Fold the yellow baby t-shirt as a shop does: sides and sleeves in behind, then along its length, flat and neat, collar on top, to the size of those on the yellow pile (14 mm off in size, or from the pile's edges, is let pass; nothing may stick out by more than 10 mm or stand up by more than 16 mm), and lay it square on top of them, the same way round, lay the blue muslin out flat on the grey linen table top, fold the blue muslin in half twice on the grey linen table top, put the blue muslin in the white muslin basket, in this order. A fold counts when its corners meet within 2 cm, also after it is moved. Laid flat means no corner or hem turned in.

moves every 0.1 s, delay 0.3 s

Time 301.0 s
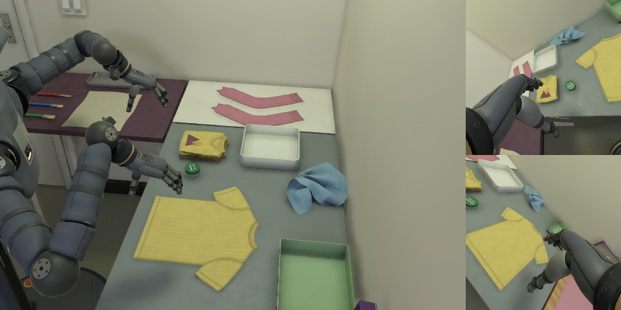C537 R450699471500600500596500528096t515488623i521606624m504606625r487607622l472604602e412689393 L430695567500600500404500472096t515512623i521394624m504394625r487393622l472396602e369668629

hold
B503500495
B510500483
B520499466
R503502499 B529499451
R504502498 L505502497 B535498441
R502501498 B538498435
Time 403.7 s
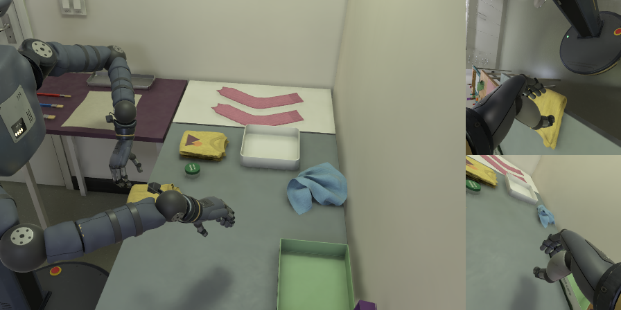C537 R487725462512599512570483569040t515519625i521574625m504574625r487575622l472577609e398675397 L416745537543590500561472574054t515488624i521419625m504418625r488418622l472416609e391682628

R492500487499503502500 L492502495506511489500
R492500488499503502500 L492503496507510489500
R491500487498503502500 L492504495508509489500
R491499487498503503500 L492505495508508488500
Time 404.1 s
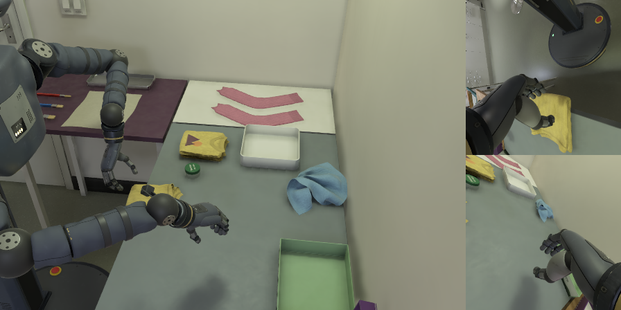C537 R483724455510599509574487566040t515519625i521574625m504574625r487575622l472577609e394673392 L412745534556583495569457559054t515488624i521419625m504418625r488418622l472416609e393685625

R492500487498503503500 L493506496508508488500
R492500489498502502500e490517498 L494507496508508488500
R491500489498503502500e487534502 L494508496508508488500
R490501488498503503500e488533504 L494509496508508488500
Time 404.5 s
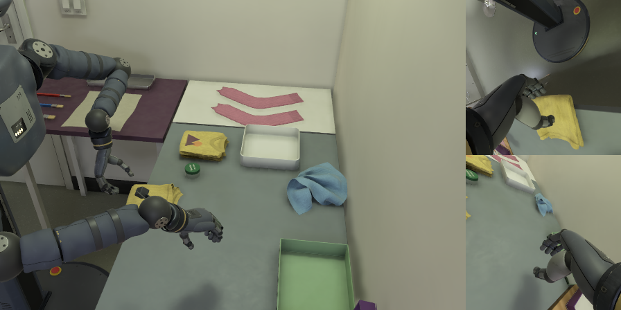C537 R479724449507600506577491563040t515519625i521574625m504574625r487575622l472577609e391671389 L409747532569572495567439543054t515488624i521419625m504418625r488418622l472416609e396691620

R491499487498503503500e490526504 L494510496508508488500e505515483
R491499488498503503500e491522504 L496510497509508488500e504513483
R491500489498503503500e491519505 L498510498509508488500
R490501489498503502500e490519504 L498512498508506489500
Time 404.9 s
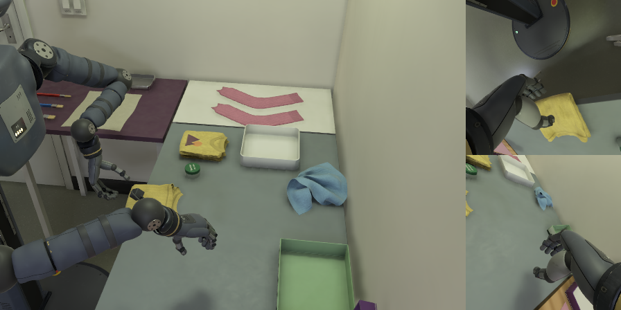C537 R475724444504600503580495560040t515519625i521574625m504574625r487575622l472577609e386682389 L407750530581559494558423526054t515488624i521419625m504418625r488418622l472416609e397698613

R488502488499504501500e487519503 L498514498507505489500
R488502487500504500500e486518502 L500516497506504489500
R488502488500504500500e486516502 L503516497506503489500
R490502492499503500500e489514504 L504513498505502490500
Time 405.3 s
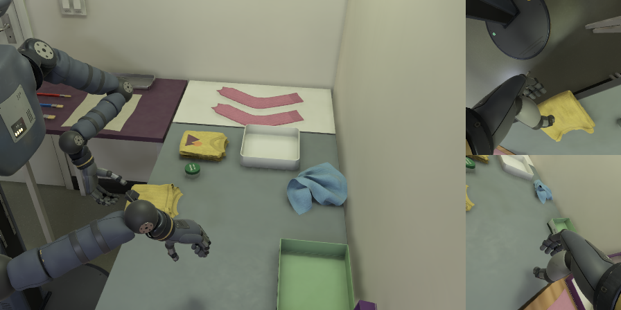C537 R471724438500600500583500556040t515519625i521574625m504574625r487575622l472577609e381691391 L406754529589544491545411509054t515488624i521419625m504418625r488418622l472416609e398704606

R493502495499502500500e493512505 L506508499504502493500
R496501497500502501500e496508503 L507504499502501496500
R497500497e498504501 L509501499
Re498502501 L511500499
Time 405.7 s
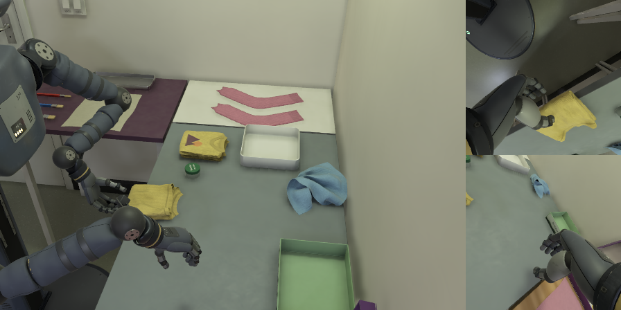C537 R466725433500600500586500551040t515519625i521574625m504574625r487575622l472577609e375698392 L408760528595529490529404499054t515488624i521419625m504418625r488418622l472416609e397709600

R499500499 L512501499
R499500499 L511501500
R499500499500501500500 L509500499
L508500499
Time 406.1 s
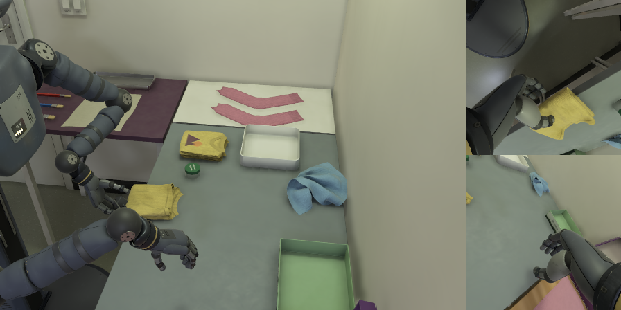C537 R464725432499600500587501549040t515519625i521574625m504574625r487575622l472577609e374701393 L412761527596526490526403497054t515488624i521419625m504418625r488418622l472416609e398709599

Re499503502 L507500499
L506500500
L504500500
hold
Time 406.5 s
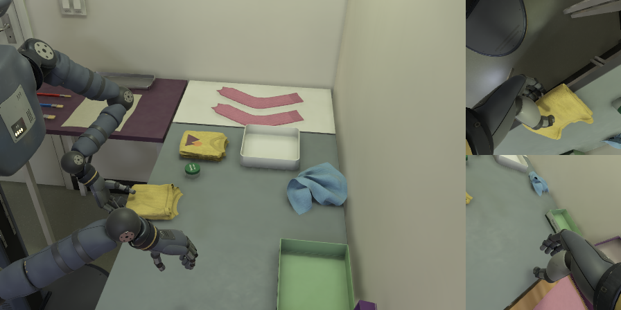C537 R464725431499600500588501548040t515519625i521574625m504574625r487575622l472577609e373701393 L416761527596526490526403497054t515488624i521419625m504418625r488418622l472416609e400707599

hold
hold
L501500498500499500500t500495500i500505500m500505500r500505500l500505500
L501500496500497500500
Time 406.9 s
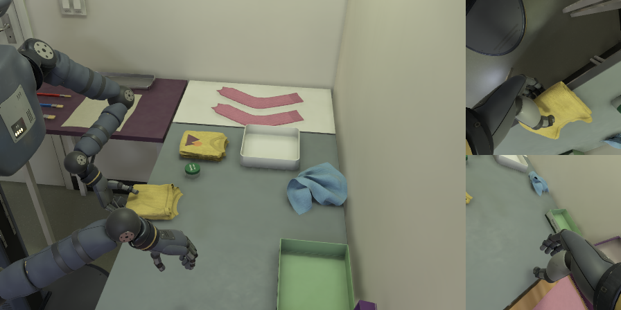C537 R464725431499600500588501548040t515519625i521574625m504574625r487575622l472577609e373701393 L418761527596526490526403497054t515488624i521419625m504418625r488418622l472416609e400707600

L501500495500497500500i500505500m500505500r500505500l500504500
L502499495500497500500t500496500i500505500m500505500r500505500l500504500
L502499495500497500500t500496500i500505500m500505500r500505500l500504500
L501500495500497500500t500496500i500505500m500505500r500505500l500504500
Lt500496500i500505500m500505500r500505500l500505500
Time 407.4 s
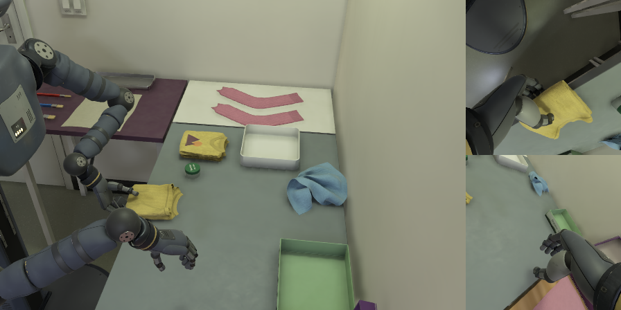C537 R464725431499600500588501548040t515519625i521574625m504574625r487575622l472577609e373701393 L418761525596526492526403498045t515484624i521423625m504423625r488423622l472421609e401708597

Lt500496500i500505500m500505500r500505500l500505500
Lt500495500i500505500m500505500r500505500l500505500
Lt500495500i500505500m500505500r500505500l500505500
Lt500495500i500505500m500505500r500505500l500505500
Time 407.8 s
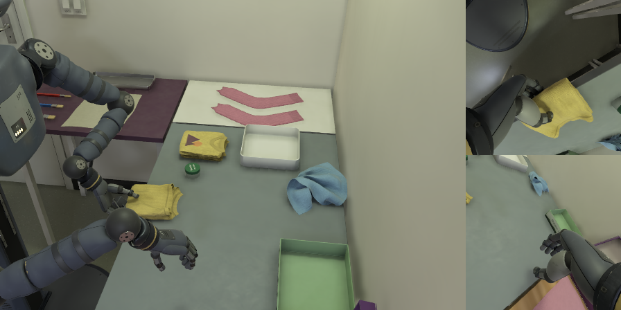C537 R464725431499600500588501548040t515519625i521574625m504574625r487575622l472577609e373701393 L419761524596526496526403499035t515479625i521430625m504429625r488429622l472426609e401709595

Lt500495500i500505500m500505500r500505500l500505500
Lt500495500i500506500m500505500r500505500l500506500
Lt500495500i500506500m500505500r500505500l500506500
Lt500495500i500506500m500505500r500505500l500506500
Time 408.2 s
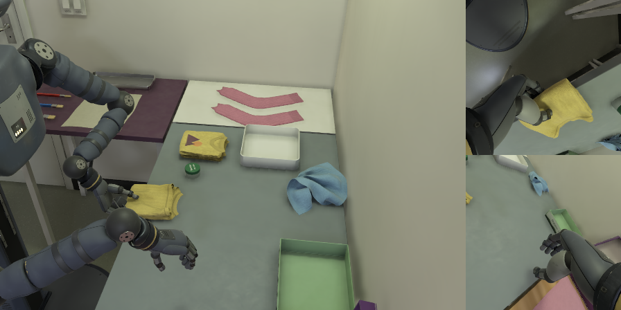C537 R464725431499600500588501548040t515519625i521574625m504574625r487575622l472577609e373701393 L419761524596526496526403499023t515474625i521436626m504436625r488436622l472433609e401709595

Lt500495500i500506500m500505500r500505500l500506500
Lt500494500i500506500m500505500r500505500l500506500
Lt500494500i500507500m500505500r500505500l501506500
Lt500493499i500507498m500506499r500506500l501506500
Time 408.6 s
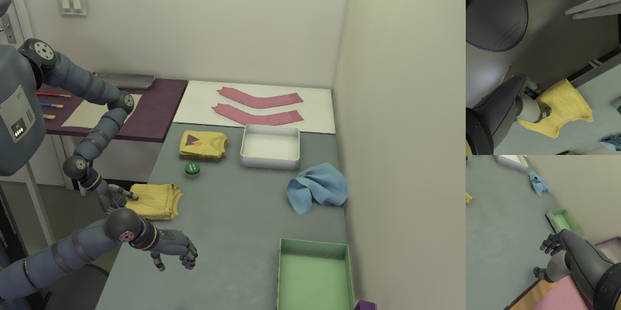C537 R464725431499600500588501548040t515519625i521574625m504574625r487575622l472577609e373701393 L419761524596526496526403499010t515468625i521443626m504442625r488442622l472440609e401709595

Lt500491499i500507498m500506500r500506500l501506500
Lt500495498i500504499m500506499r500505500
Lt501487497i499505499m500502499
Lt501478493i498511496m500505497
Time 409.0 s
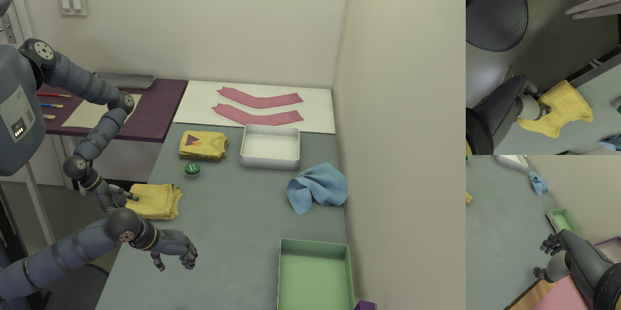C537 R464725431499600500588501548040t515519625i521574625m504574625r487575622l472577609e373701393 L419761524596526496526403499004t515467626i521448626m504447626r488448622l472447610e401709595

Lt502470489i498515494m500506496
Lt503469488i498517493m501508496
hold
hold
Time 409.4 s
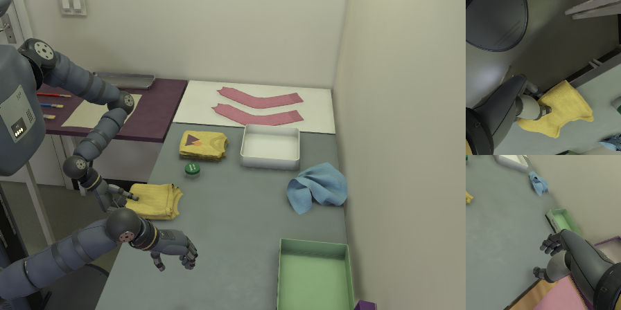C537 R464725431499600500588501548040t515519625i521574625m504574625r487575622l472577609e373701393 L419761524596526496526403499002t515466626i521448626m504449626r487453622l473451610e401709595

hold
hold
L500497500500500502500
L500493500500500503500
L500489500500500504500
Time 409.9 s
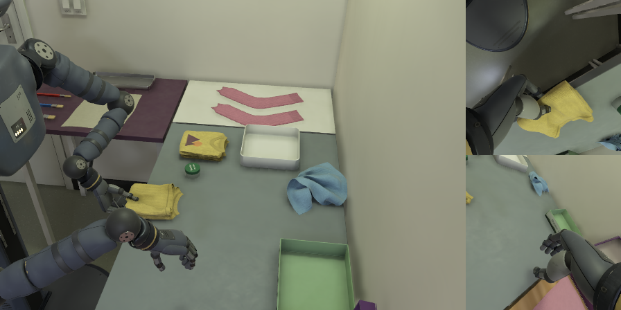C537 R464725431499600500588501548040t515519625i521574625m504574625r487575622l472577609e373701393 L419761524597526496526403499001t515465626i522449626m505449626r487453622l473452610e401709595

L499485500500500506500
L499481500500500508500
L500479501500500509500
L502478501501499511500
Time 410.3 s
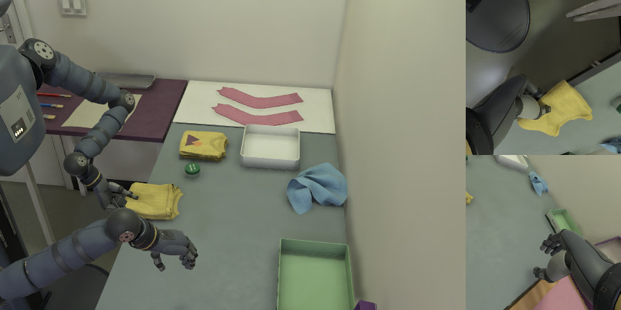C537 R464725431499600500588501548040t515519625i521574625m504574625r487575622l472577609e373701393 L419758524595530496530405499001t515465626i522449626m505449626r487453622l473452610e402708595

L503478500501499512500
L504478500500500512500
L504479500500500512500
L505481500501500512500
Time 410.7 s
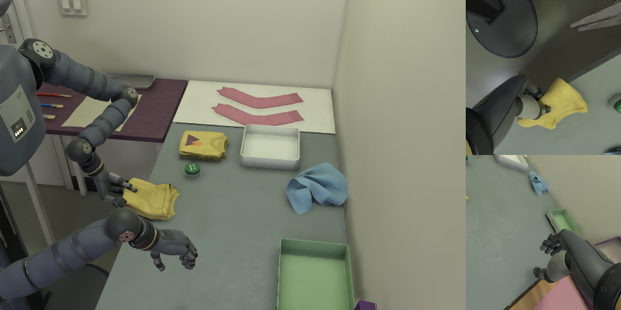C537 R464725431499600500588501548040t515519625i521574625m504574625r487575622l472577609e373701393 L418750524590543497543410499001t515465626i522449626m505449626r487453622l473452610e405704597

L506481500501500512500
L506482501501500513500
L506482500501500513500
L507482500500499512500
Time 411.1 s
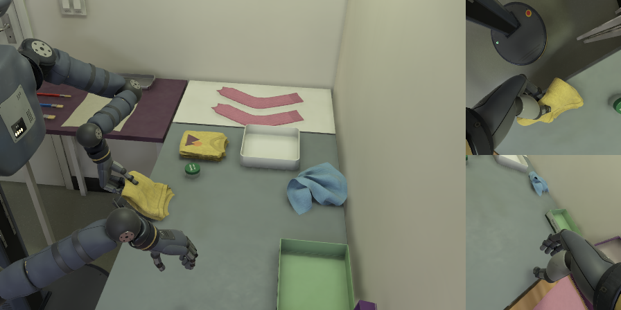C537 R464725431499600500588501548040t515519625i521574625m504574625r487575622l472577609e373701393 L420741524580559497559420498001t515465626i522449626m505449626r487453622l473452610e409699597

L507482500500499512500e512481500
L507482501501499513500e514476501
L507482500500499513500e511480500
L508482500500500512500e509482500
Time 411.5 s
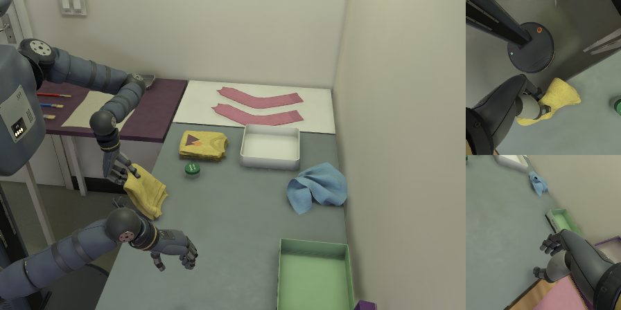C537 R464725431499600500588501548040t515519625i521574625m504574625r487575622l472577609e373701393 L422733524567574497574433498001t515465626i522449626m505449626r487453622l473452610e413693597

L509482500500500512500e510479499
L509483500500499513500e509481498
L509484500500499512500e508481498
L509484500500499511500e507482498
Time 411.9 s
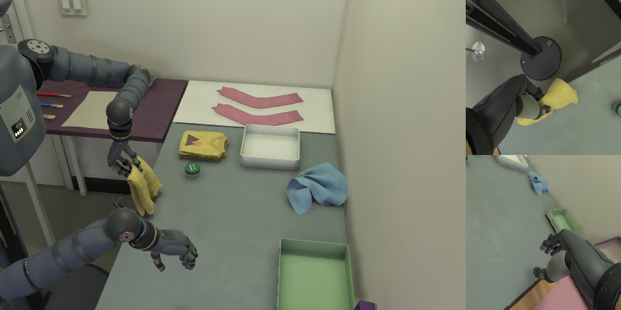C537 R464725431499600500588501548040t515519625i521574625m504574625r487575622l472577609e373701393 L425726524552585498585448498001t514465626i522449626m505449626r487453622l473452610e418684597

L509486501500499510500e505488497
L507489501500500508500e504490497
L505491500500500507500e504489498
L504494500501500505500e504490498
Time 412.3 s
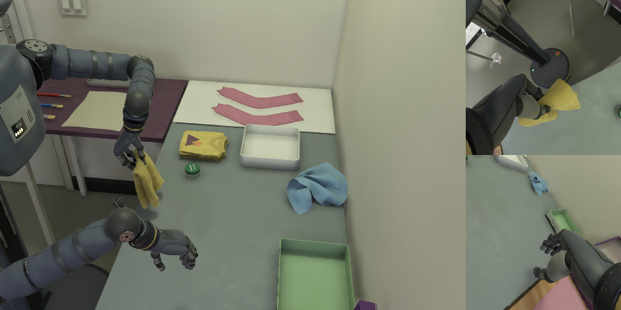C537 R464725431499600500588501548040t515519625i521574625m504574625r487575622l472577609e373701393 L428719524535594498594465500001t514465626i522449626m505448626r487453622l473452610e422675597

L503496500501499503500e503492499
Le501495501
hold
hold
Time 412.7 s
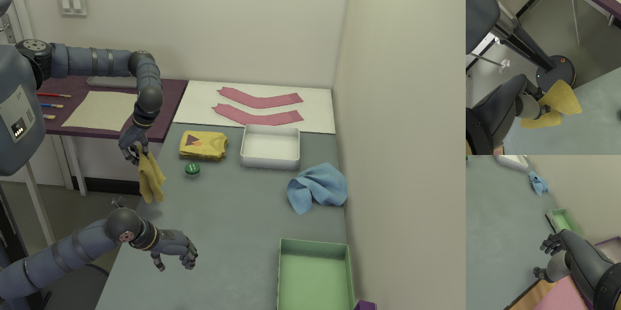C537 R464725431499600500588501548040t515519625i521574625m504574625r487575622l472577609e373701393 L431715524525597499597475500001t514465626i522449626m505448626r487453622l473452610e423671596

hold
hold
hold
hold
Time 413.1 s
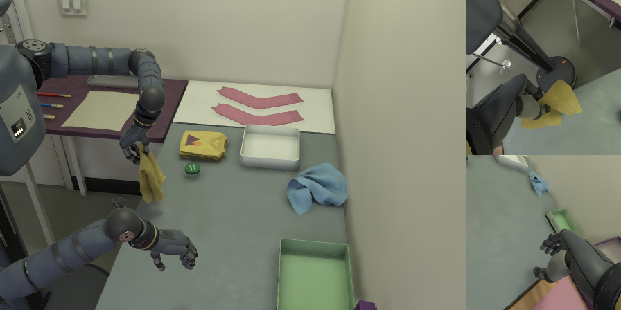C537 R464725431499600500588501548040t515519625i521574625m504574625r487575622l472577609e373701393 L431714524524597499597476500001t514465626i522449626m505448626r487453622l473452610e424670596

hold
hold
hold
hold
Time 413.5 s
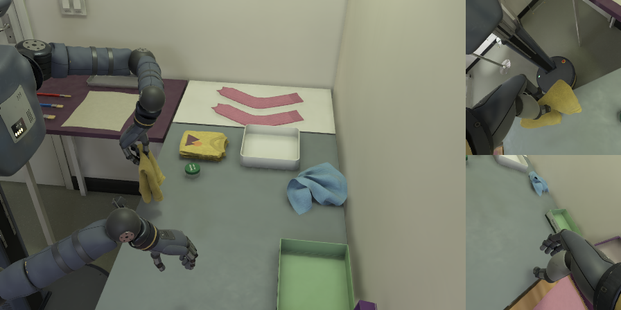C537 R464725431499600500588501548040t515519625i521574625m504574625r487575622l472577609e373701393 L431714524524597499597476500001t514465626i522449626m505448626r487453622l473452610e424670596

hold
hold
hold
hold
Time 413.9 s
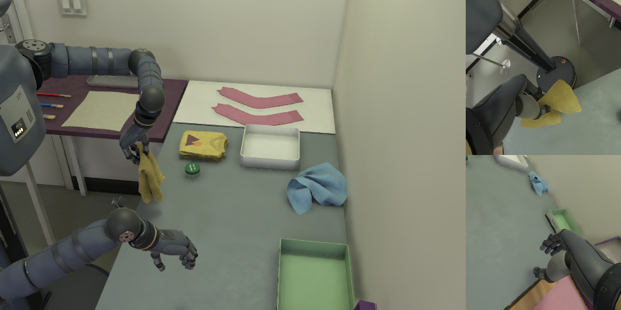C537 R464725431499600500588501548040t515519625i521574625m504574625r487575622l472577609e373701393 L431714524524597499597476500001t514465626i522449626m505448626r487453622l473452610e424670596

hold
hold
hold
hold
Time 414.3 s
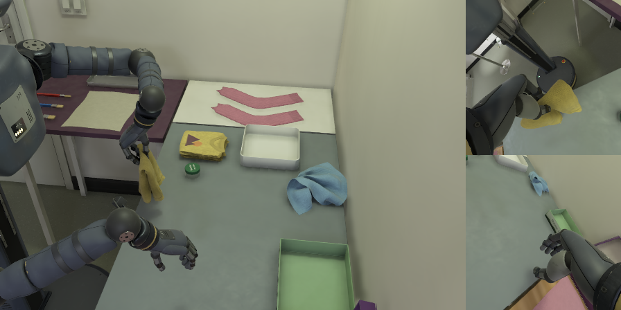C537 R464725431499600500588501548040t515519625i521574625m504574625r487575622l472577609e373701393 L431714524524597499597476500001t514465626i522449626m505448626r487453622l473452610e424670596

hold
hold
hold
hold
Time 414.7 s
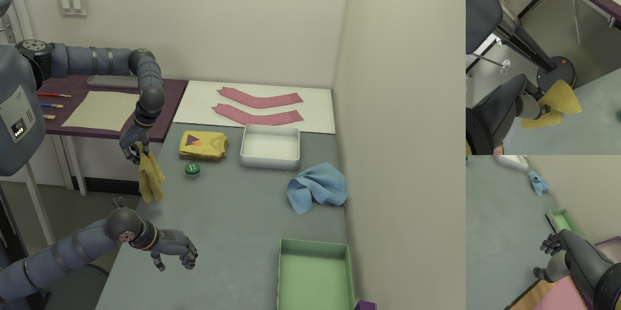C537 R464725431499600500588501548040t515519625i521574625m504574625r487575622l472577609e373701393 L431714524524597499597476500001t514465626i522449626m505448626r487453622l473452610e424670596

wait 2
L501499501500499501500
L502498502499498501500
L503497502499497501500
L503497503499496502500
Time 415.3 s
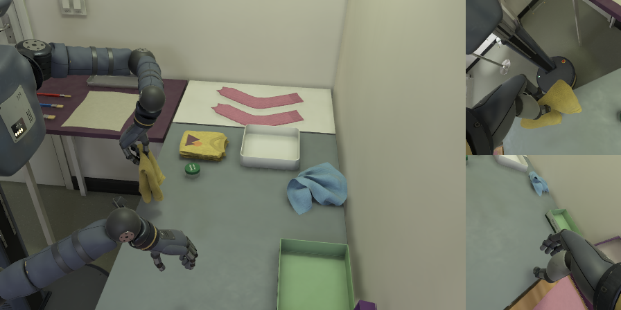C537 R464725431499600500588501548040t515519625i521574625m504574625r487575622l472577609e373701393 L431714524524597499597476501001t514465626i522449626m505448626r487453622l473452610e424670596

L504496504499494502500
L505496504499493502500
L506495505499492503500
L507494506499491503500
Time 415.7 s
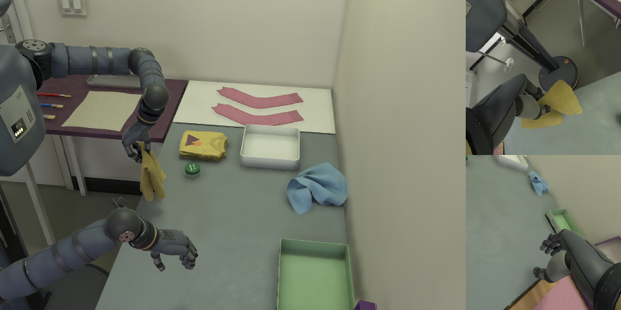C537 R464725431499600500588501548040t515519625i521574625m504574625r487575622l472577609e373701393 L432713526521598499598479506001t514465626i522449626m505448626r487453622l473452610e423670597

L508493507499490504500
L509493508498489504500
L510493510498488504500
L511494511498487505500
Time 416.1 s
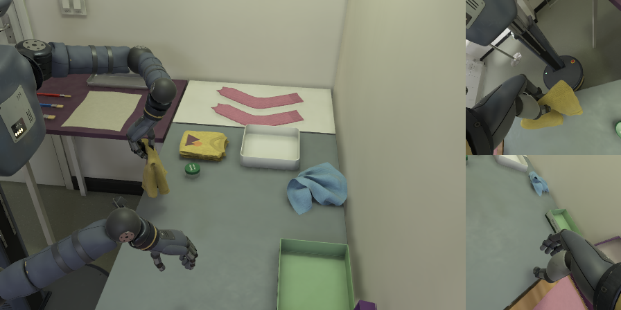C537 R464725431499600500588501548040t515519625i521574625m504574625r487575622l472577609e373701393 L435711528517599500597483519001t514465626i522449626m505448626r487453622l473452610e422669600

L512495512498486505500
L512496513498484504500
L512497514499484503500
L512498515499483502500
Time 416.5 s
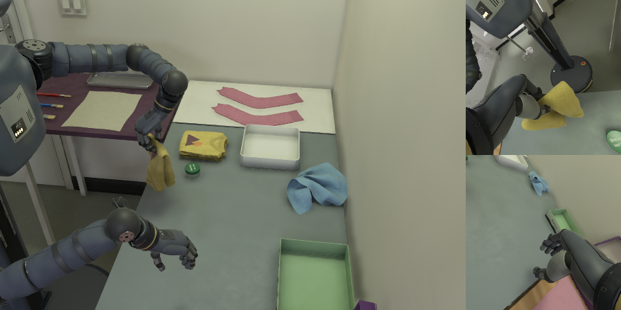C537 R464725431499600500588501548040t515519625i521574625m504574625r487575622l472577609e373701393 L439708532510599499592491538001t514465626i522449626m505448627r487453622l473452610e420669604

L512499516499483501500
L512499518500483501500e489495516
L513498518500483501500
L513498518499483501500
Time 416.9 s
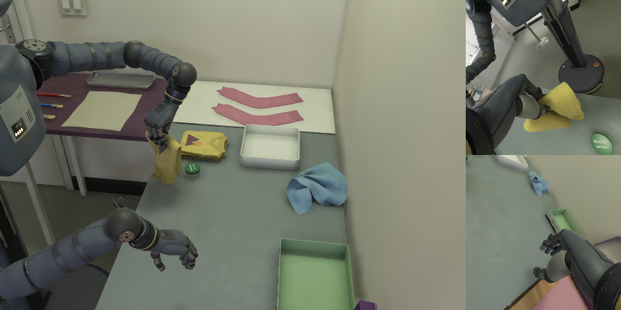C537 R464725431499600500588501548040t515519625i521574625m504574625r487575622l472577609e373701393 L445707539506600499580496560001t514465626i522449626m505448627r487453622l473452610e416669610

L512499519499483501500
L513499520500483501500
L513499520500482501500
L513499520500482501500
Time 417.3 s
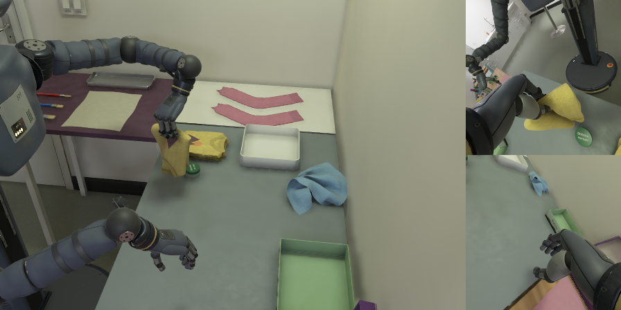C537 R464725431499600500588501548040t515519625i521574625m504574625r487575622l472577609e373701393 L450706547504600500561498579001t513465626i522449626m505448627r487453622l473452610e411667616

L513499520500483501500
L513500519499483501500
L513500519499483501500
L513499519500483500500
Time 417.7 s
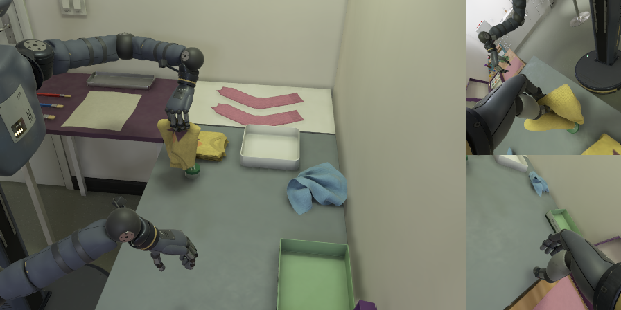C537 R464725431499600500588501548040t515519625i521574625m504574625r487575622l472577609e373701393 L456706556502600501538499593001t513464626i522449626m505448627r487453622l473452610e405667622

L513499518500483500500e490494509
R499500500 L513500517500483501500
L513500517500483501500
R500500500 L513500517500483500500
